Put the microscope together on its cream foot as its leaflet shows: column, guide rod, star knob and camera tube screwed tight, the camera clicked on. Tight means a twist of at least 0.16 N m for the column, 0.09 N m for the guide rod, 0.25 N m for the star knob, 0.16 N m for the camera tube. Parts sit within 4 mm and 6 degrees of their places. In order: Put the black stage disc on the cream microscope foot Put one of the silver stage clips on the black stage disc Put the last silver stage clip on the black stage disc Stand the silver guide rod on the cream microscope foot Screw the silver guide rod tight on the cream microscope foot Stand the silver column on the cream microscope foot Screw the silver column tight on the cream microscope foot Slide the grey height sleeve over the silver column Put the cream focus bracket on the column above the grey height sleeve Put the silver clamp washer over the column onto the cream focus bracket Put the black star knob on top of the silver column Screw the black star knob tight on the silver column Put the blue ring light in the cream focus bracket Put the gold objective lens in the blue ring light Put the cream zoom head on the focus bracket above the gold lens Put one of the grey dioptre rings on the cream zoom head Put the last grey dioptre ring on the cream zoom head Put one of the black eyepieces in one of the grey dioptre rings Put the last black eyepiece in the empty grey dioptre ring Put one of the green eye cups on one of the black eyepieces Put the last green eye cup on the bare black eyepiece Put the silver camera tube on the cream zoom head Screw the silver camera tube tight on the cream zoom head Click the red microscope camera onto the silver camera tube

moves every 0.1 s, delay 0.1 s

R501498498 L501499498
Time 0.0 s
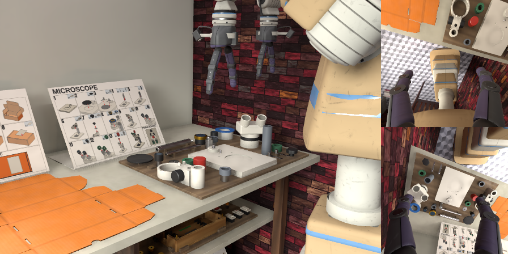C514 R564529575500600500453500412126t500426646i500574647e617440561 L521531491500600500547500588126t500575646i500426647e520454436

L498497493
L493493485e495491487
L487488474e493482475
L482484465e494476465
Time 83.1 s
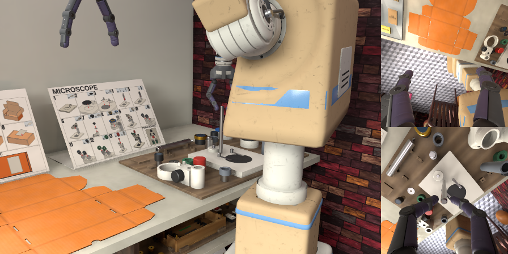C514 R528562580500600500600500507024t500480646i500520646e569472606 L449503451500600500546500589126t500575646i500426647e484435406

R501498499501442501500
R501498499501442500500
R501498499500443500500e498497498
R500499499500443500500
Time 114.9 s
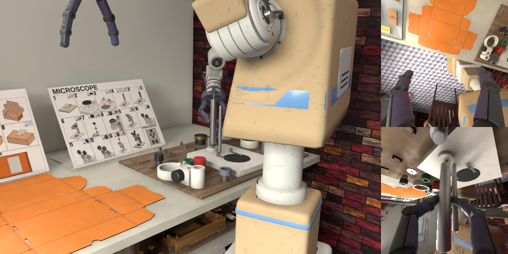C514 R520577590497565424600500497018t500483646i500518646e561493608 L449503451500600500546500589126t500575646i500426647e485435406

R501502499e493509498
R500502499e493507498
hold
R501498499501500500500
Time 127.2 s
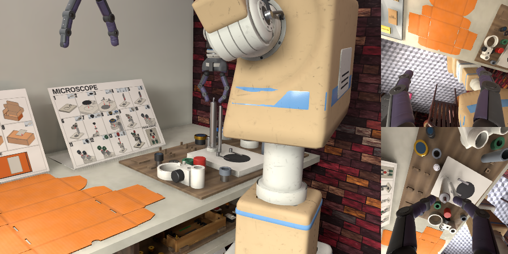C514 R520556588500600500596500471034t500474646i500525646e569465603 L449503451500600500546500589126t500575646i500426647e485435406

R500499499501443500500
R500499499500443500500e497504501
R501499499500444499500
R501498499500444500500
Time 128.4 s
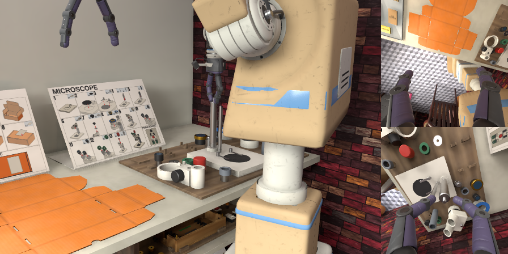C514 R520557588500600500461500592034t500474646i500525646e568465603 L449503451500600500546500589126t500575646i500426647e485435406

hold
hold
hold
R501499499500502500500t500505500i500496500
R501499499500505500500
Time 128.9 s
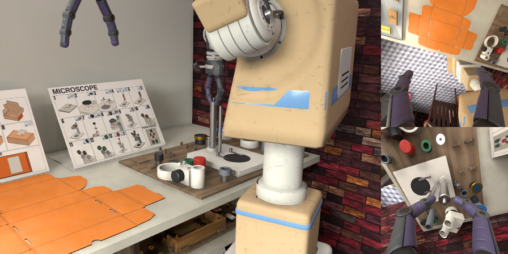C514 R520558588500600501457499590034t500474646i500525646e568466603 L449503451500600500546500589126t500575646i500426647e485435406

R500499499500509500500t500505500i500496500
R500498499500514500500t500505500i500496500
R501498499500523500500t500505500i500496500
R501499499500534500500t500499500i500496500
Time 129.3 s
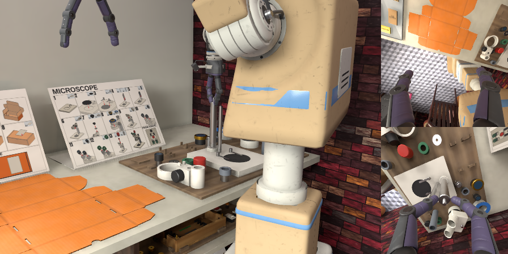C514 R520558588500600501469500595024t500480646i500521646e567466603 L449503451500600500546500589126t500575646i500426647e485435406

R501499499500545501500t500501499i500499500
R501499499500551501500t500513495i500484494
R501498499500554501500t500525489i500469484e499503501
R501498499500556500500t500530484i500459475
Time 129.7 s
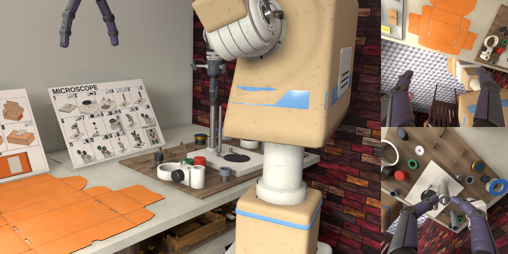C514 R520558588500600500526500597020t500482646i500519646e568468604 L449503451500600500546500589126t500575646i500426647e485435406

R501498499500555500500
R501499499500557500500t500529484
R501499499500557500500e498502500
R501498499500556500500t500528485i500459475
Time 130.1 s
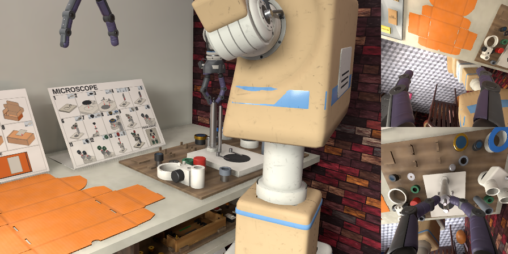C514 R520558588500600500587500550017t500484645i500518646e568470605 L449503451500600500546500589126t500575646i500426647e484435406

R501498499500556500500
R501499498500555500500
R501498498500555501500e498502500
R501498498500555501500e498495497
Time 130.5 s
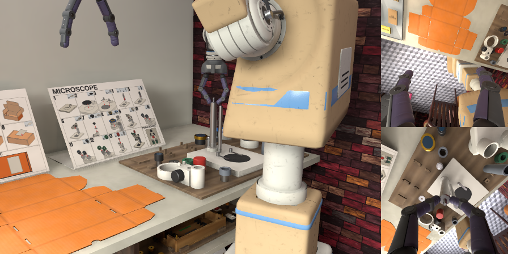C514 R520558589500600500596500473017t500484645i500517646e568471605 L449503451500600500546500589126t500575646i500426647e485435406

R501498498500555500500
R500498498500556500500e497499499
R500499498500556500500
R500498498500557501500
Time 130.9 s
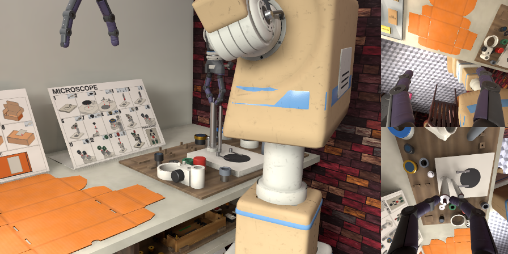C514 R521558589500600500550500414017t500484645i500517646e568471605 L449503451500600500546500589126t500575646i500426647e485435406

R500498498500557501500e498503500
R500498498500557500500e498496498
R500498499500555500500e497494497
R500498499500557501500
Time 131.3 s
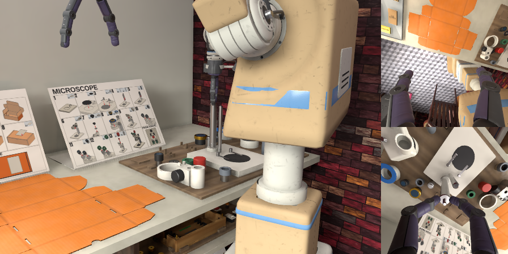C514 R521558588500600500474500403017t500484645i500517646e568471605 L449503451500600500546500589126t500575646i500426647e485435406

R500498499500555501500
R500498499500556501500
R500498499500556500500e498501500
R500498499500556500500e498494497
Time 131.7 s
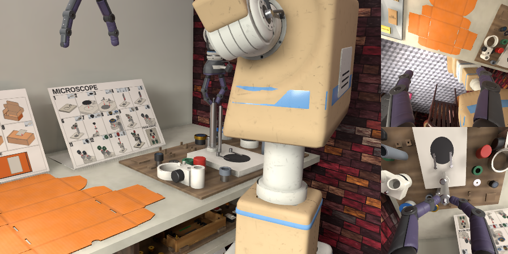C514 R521558588500600500413500450017t500484645i500517646e568472606 L449503451500600500546500589126t500575646i500426647e484435406

R500498499500556501500
R500498500500555501500e499499499
R500498500500549501500
R500498500500541500500
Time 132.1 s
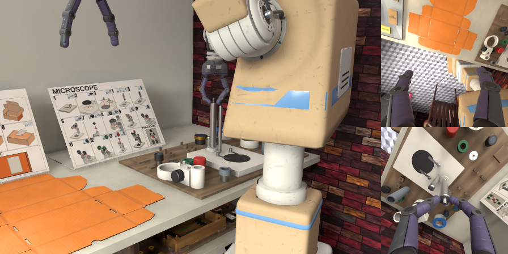C514 R521558588500600500403500526017t500484645i500517646e568471605 L449503451500600500546500589126t500575646i500426647e485435406

R500498500500525500500
Rt500527486i500461476
Rt500526487i500464479
Rt500523489i500467482
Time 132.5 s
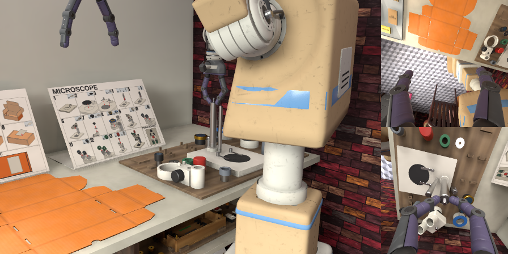C514 R520558588500600500421500561017t500483645i500517646e568471605 L449503451500600500546500589126t500575646i500426647e484435406

Rt500518493i500474488
Rt500506498i500491497
Rt500499500i500501500
R501498499t500498499i500503500
R501498499t500496499i500505500
Rt500495500i500507500
Rt500495500i500505500
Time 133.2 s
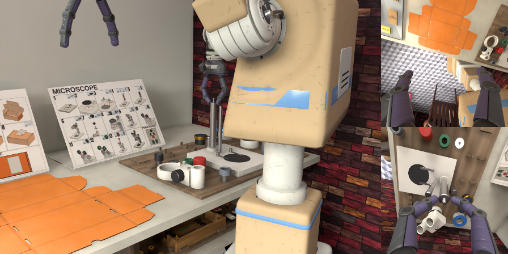C514 R520558588500600500420500561026t500478645i500521646e568471605 L449503451500600500546500589126t500575646i500426647e484435406

hold
R501498499t500499500
R501495499
R501492499500498500500
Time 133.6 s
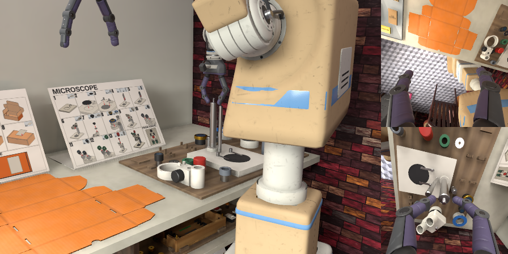C514 R520558588500600500420500561034t500475645i500525646e568471605 L449503451500600500546500589126t500575646i500426647e485435406

R501493499500484500500
R501496499500469500500e499495498
R501499499500455500500e498495497
R501499499500448500500
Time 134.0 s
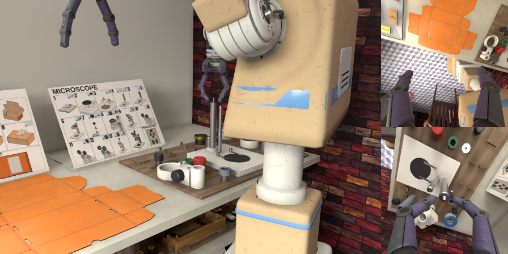C514 R520556588500600500407500536034t500475646i500525646e569470605 L449503451500600500546500589126t500575646i500426647e485435406

R501499499501443500500
R501498499501443500500
R501499499500443500500e497495497
R500499499500443499500
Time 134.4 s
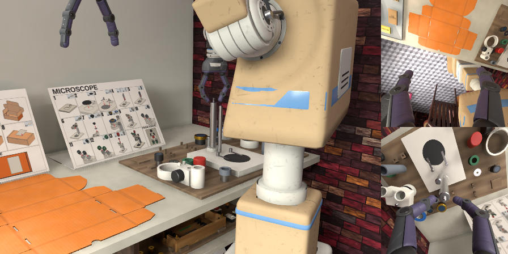C514 R520556588500600501409500458034t500475646i500525646e569469604 L449503451500600500546500589126t500575646i500426647e485435406

R501498499500443499500
R501498498500443500500
R501498499500443500500e499495497
R501499499500444500500
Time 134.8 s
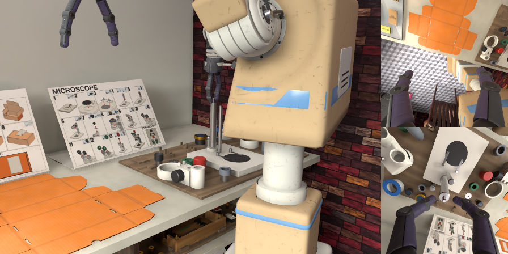C514 R520556588500600500467500405034t500475646i500525646e568467604 L449503451500600500546500589126t500575646i500426647e484435406

R501499499500443500500
R501498499501443500500
R501498499501442500500
R500499499500442500500
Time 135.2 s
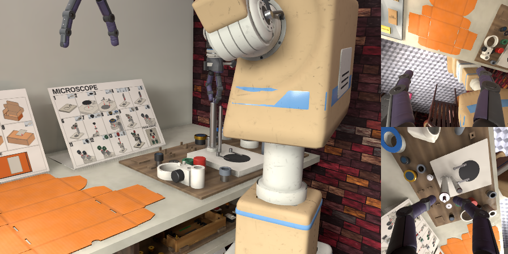C514 R520556588500600500546500411034t500475646i500525646e568466603 L449503451500600500546500589126t500575646i500426647e485435406

R501499499500443500500
R501499499500442500500
R501498499501443500500
R500498499501443500500
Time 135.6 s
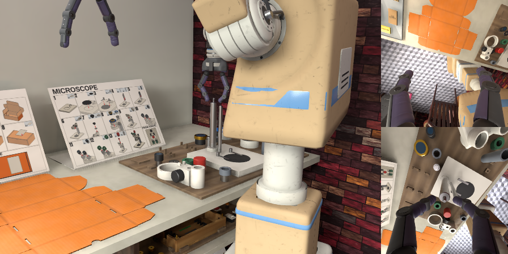C514 R520556588500600500596500471034t500475646i500525646e569465603 L449503451500600500546500589126t500575646i500426647e485435406

R501498499500443500500e498504501
R501499499500444500500
R501499499500443500500
R501499499500443500500
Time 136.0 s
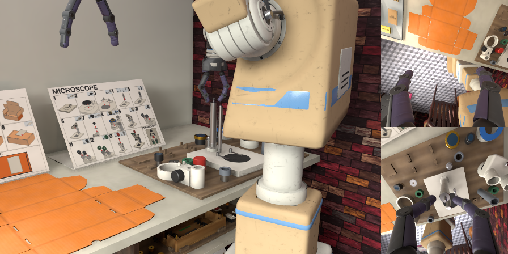C514 R520556588500600500587500549034t500475646i500525646e569466603 L449503451500600500546500589126t500575646i500426647e485435406

R501498499500443499500
R501499499501443500500e497502500
R501499499500442500500
R501499499500444500500
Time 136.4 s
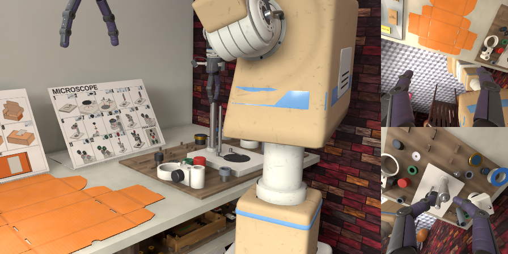C514 R520556588500600501525499597034t500475646i500525646e568465603 L449503451500600500546500589126t500575646i500426647e485435406

R501498499500450500500
R501499499500459500500
R501504499500475500500
R500508499500490500500
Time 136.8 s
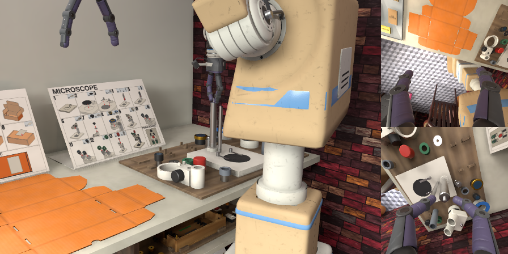C514 R520556588500600500460500592034t500475646i500525646e568465603 L449503451500600500546500589126t500575646i500426647e485435406

R501507499
hold
hold
hold
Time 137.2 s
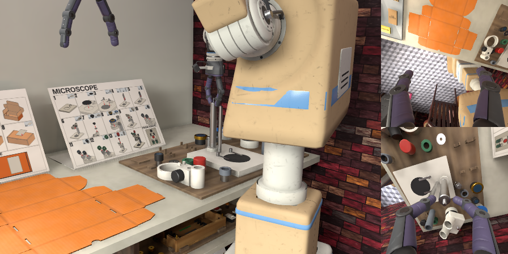C514 R520559588500600500457500590034t500475646i500525646e568467603 L449503451500600500546500589126t500575646i500426647e485435406

R500498499500502500500t500504500i500496500
R500498499500505500500
R501499499500509500500t500504500i500496500
R501499499500514500500t500504500i500496500
R501499499500524500500t500504500i500496500
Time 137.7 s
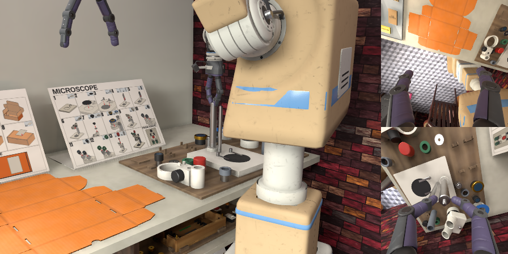C514 R520559588500600500463500593026t500479646i500521646e568467603 L449503451500600500546500589126t500575646i500426647e485435406

R501498499501534500500t500504500i500496500e497500499
R501498499501544500500t500504499i500493498
R500498499500551501500t500516493i500476489
R500499499500555501500t500526487i500463479
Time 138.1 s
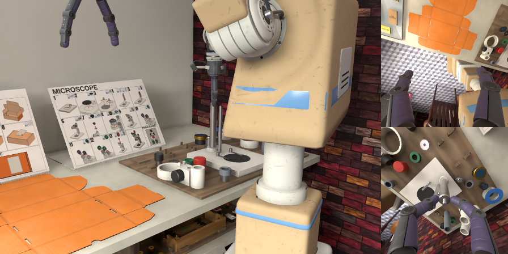C514 R520559588500600501507499600021t500481646i500519647e567467603 L449503451500600500546500589126t500575646i500426647e485435406

R501498499500556501500t500528485i500460475e500502501
R501498499500556500500t500529485i500460476
R501498499500556500500
R501498499500556500500
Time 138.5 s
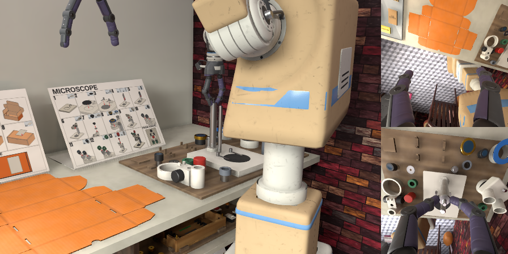C514 R520559588500600500575500566018t500483645i500517646e568469604 L449503451500600500546500589126t500575646i500426647e485435406

R501498499500556500500t500528485i500460475
R501498499500556500500e498501500
R501498499500556500500
R501497499501556500500
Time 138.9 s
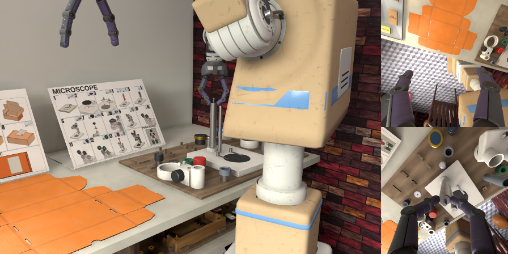C514 R520559588500600500600500493018t500483645i500517646e568471605 L449503451500600500546500589126t500575646i500426647e485435406

R501497499500556501500
R501498499500556501500
R501497499500555500500e498496498
R500497498500556500500e496492496
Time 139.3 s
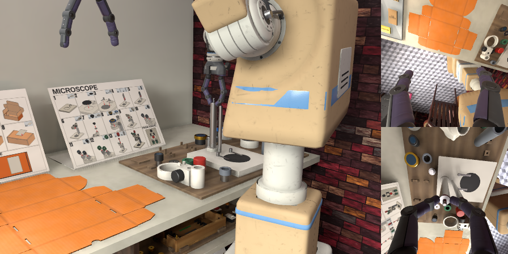C514 R520559589500600500565500424018t500483645i500517646e568473606 L449503451500600500546500589126t500575646i500426647e485435406

R500497499500556500500
R500497499500555500500
R500497499500556500500e498502500
R500497499500557501500
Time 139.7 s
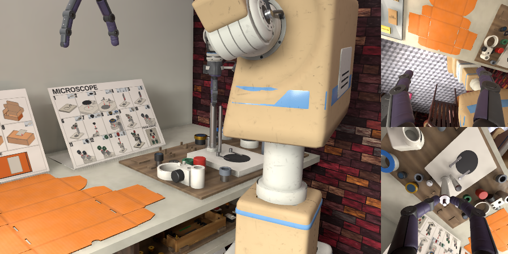C514 R520559589500600500493500400018t500483645i500517646e568472606 L449503451500600500546500589126t500575646i500426647e485435406

R500497498501556501500e499495498
R500497499500556500500
R500497499500556500500e497497498
R500497499500555500500
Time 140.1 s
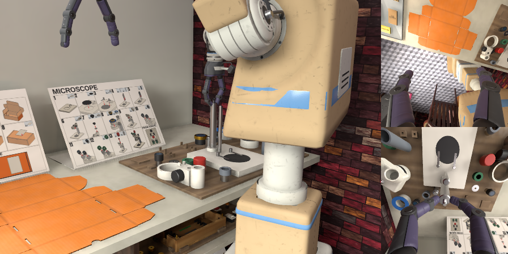C514 R521559588500600500424500435018t500483645i500517646e568471605 L449503451500600500546500589126t500575646i500426647e485435406

R500497499500556501500
R500497499500557501500e499504501
R500497499500555501500
R500497499500549500500e498499499
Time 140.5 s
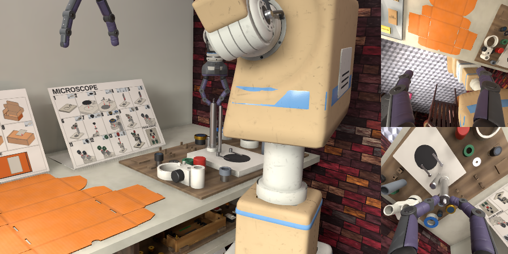C514 R521559588500600500400500508018t500483645i500517646e568472606 L449503451500600500546500589126t500575646i500426647e485435406

R500497499500541500500e498493497
R500497499500525500500
hold
hold
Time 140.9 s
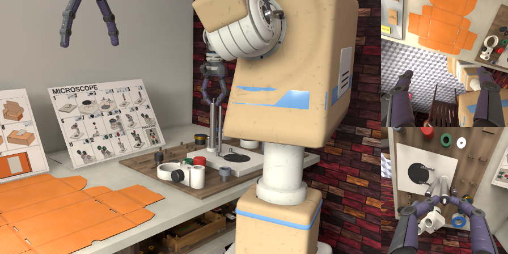C514 R520559588500600500420500560018t500483645i500517646e568471605 L449503451500600500546500589126t500575646i500426647e485435406

hold
Rt500515494i500478491
R500496499t500501500i500499500
Rt500498500i500502500
Rt500497500i500504500
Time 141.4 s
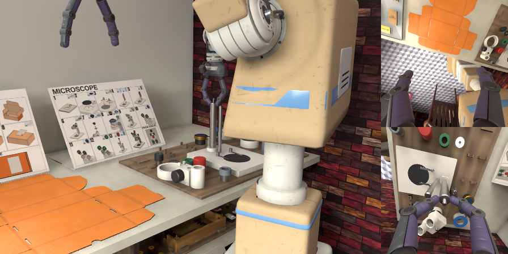C514 R520559588500600500421500561020t500482646i500518646e568471605 L449503451500600500546500589126t500575646i500426647e485435406

Rt500496499i500505499
Rt500495499i500505500
Rt500496500
Ri500502501
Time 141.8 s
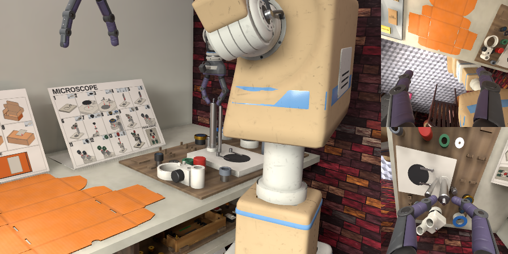C514 R520559588500600500421500561030t500476645i500523646e568471605 L449503451500600500546500589126t500575646i500426647e485435406

R502497499
R501493499
R501492499500492500500
R501495499500477500500
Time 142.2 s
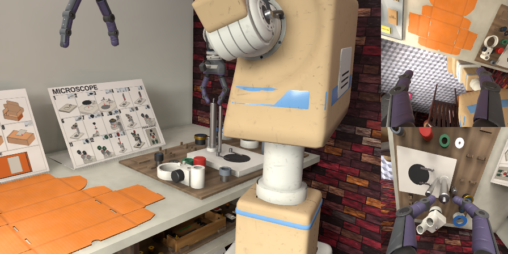C514 R520557588500600500420500560034t500474646i500525647e568471605 L449503451500600500546500589126t500575646i500426647e485435406

R501498499501462500500e498495497
R501499499501451500500
R501498499500444500500
R501498499500442499500
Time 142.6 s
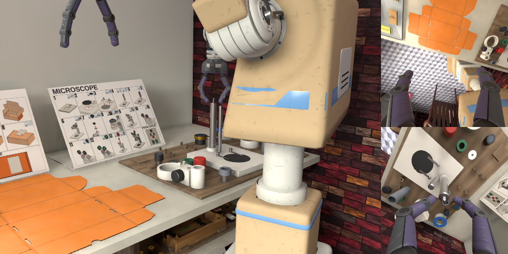C514 R520557588500600501400500508034t500474646i500525647e568469604 L449503451500600500546500589126t500575646i500426647e485435406

R501499499500443499500e496495497
R501499499500443500500
R500499499500443500500
R501499499500443500500e498495497
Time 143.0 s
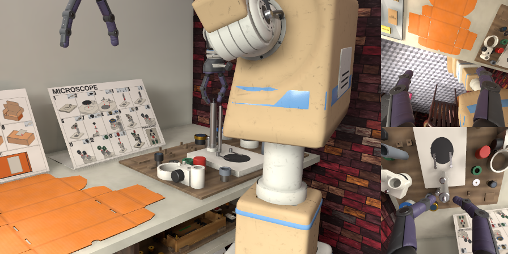C514 R520557588500600500425500434034t500474646i500525647e568467604 L449503451500600500546500589126t500575646i500426647e485435406

R501498499500443500500
R501498499500442500500
R501498499501442500500
R501499499501442500500
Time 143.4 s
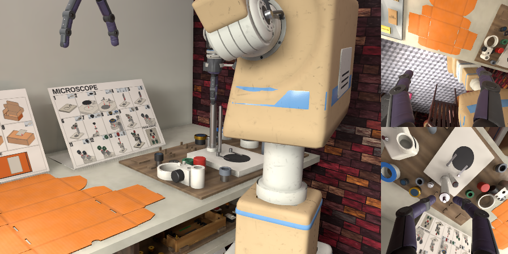C514 R520557588500600500496500400034t500474646i500525647e568466603 L449503451500600500546500589126t500575646i500426647e485435406

R501499498500442500500
R501499499500443500500
R500498499500443500500
R501498499501443500500
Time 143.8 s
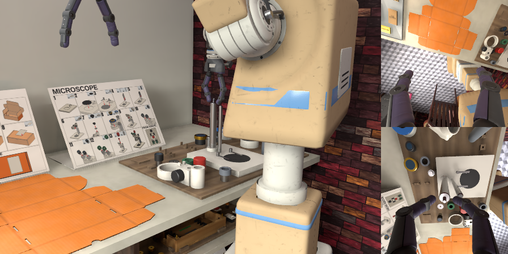C514 R520557588500600500570500429034t500474646i500525647e568465603 L449503451500600500546500589126t500575646i500426647e485435406

R501498499501443500500e498505502
R501499499500443500500
R501499499500443499500
R501499499500444500500
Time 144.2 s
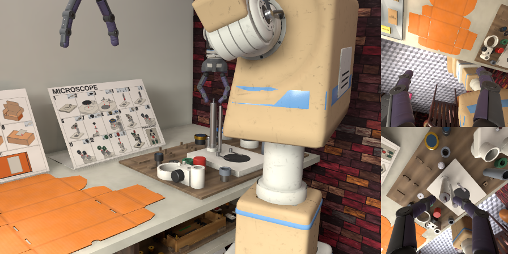C514 R520557588500600500600500501034t500474646i500525647e568466603 L449503451500600500546500589126t500575646i500426647e484435406

R501498499500443500500
R501498499500443500500
R500498499501443500500
R500499499500443500500
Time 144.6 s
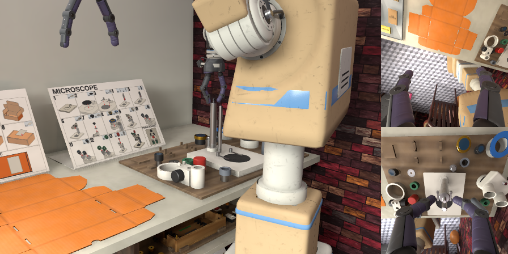C514 R520557588500600500569500573034t500474646i500525647e568466603 L449503451500600500546500589126t500575646i500426647e484435406

R501499499500442500500
R501499499500442500500
R501498499500446500500
R501498499500453500500
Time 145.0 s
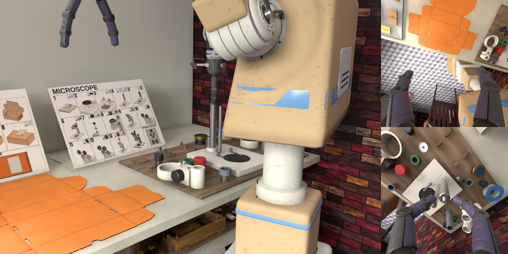C514 R520557588500600500495500600034t500474646i500525647e568465603 L449503451500600500546500589126t500575646i500426647e484435406

R501501499500467500500
R501505499500483500500
R501505499
hold
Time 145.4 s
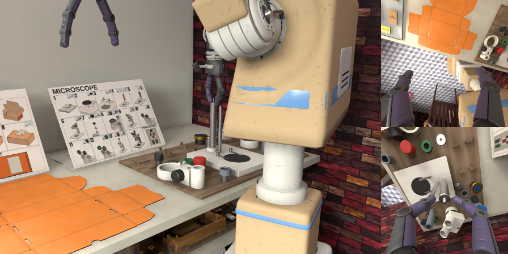C514 R520558588500600500457500590034t500474646i500525647e568465602 L449503451500600500546500589126t500575646i500426647e484435406

R501500499
hold
hold
R501498500500502500500t500504500i500495500
R501498500500504500500
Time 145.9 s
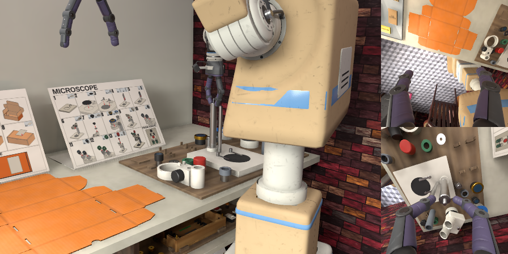C514 R520559588500600500457500590034t500474646i500525647e567465603 L449503451500600500546500589126t500575646i500426647e484435406

R500498499500508500500t500504501i500495500
R500499499501514500500t500504501i500495500
R501499499501522500500t500505500i500495500
R501499499500530500500t500503500i500495500
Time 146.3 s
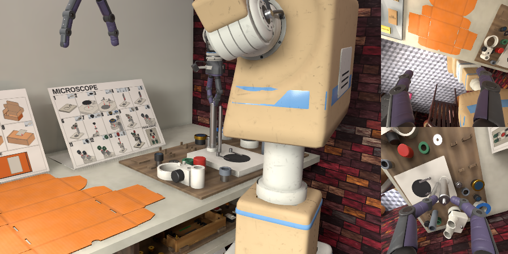C514 R520559588500600500468500595024t500479646i500519647e567466603 L449503451500600500546500589126t500575646i500426647e484435406

R501499499500540501500t500511496i500484494
R501499499500545501500t500522489i500468483
R501499499500549500500t500531483i500458472
R501498499500549500500t500529484i500459473
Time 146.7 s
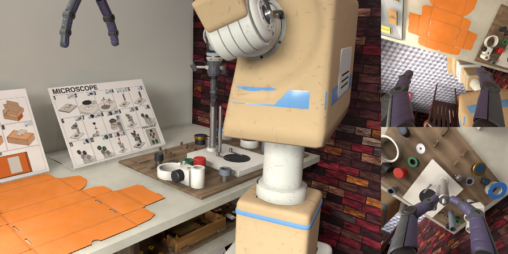C514 R520559589500600500519500598019t500482646i500517647e568468604 L449503451500600500546500589126t500575646i500426647e484435406

R501498498500549500500t500530484i500458473
R501497498500550501500
R501497499500550500500e499501500
R501498499500548500500
